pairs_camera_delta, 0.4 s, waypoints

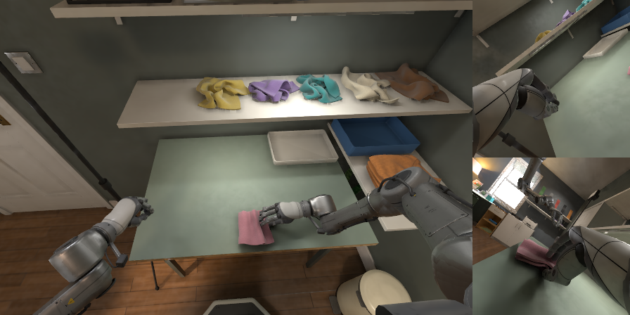R 122 263 818, -69 52 51, -72 -39 -58, 27, tips 15 29 134, 24 73 135, 7 73 135, -12 73 131. L -297 184 684, 12 28 95, -25 94 -24, 0, tips 18 -46 133, 25 -55 136, 6 -53 134, -12 -55 131. Base. Camera 1623, 0 -65 -76

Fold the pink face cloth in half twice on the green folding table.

R: position x=-4 y=+0 z=+0 rotation rx=+0.3 ry=+0.1 rz=-0.1 grip=-1 thumb thumb_x=+0 thumb_y=+1 thumb_z=+0 index index_x=+0 index_y=-1 index_z=+0 middle middle_x=+0 middle_y=-1 middle_z=+0 ring ring_x=+0 ring_y=-2 ring_z=+0 | L: position x=+0 y=+0 z=+0 rotation rx=-0.4 ry=+0.0 rz=-0.1 grip=+1 thumb thumb_x=+0 thumb_y=-8 thumb_z=-4 index index_x=-2 index_y=+7 index_z=-2 middle middle_x=+0 middle_y=+2 middle_z=-1 | base forward=+0 left=+0 turn_left=+0.0
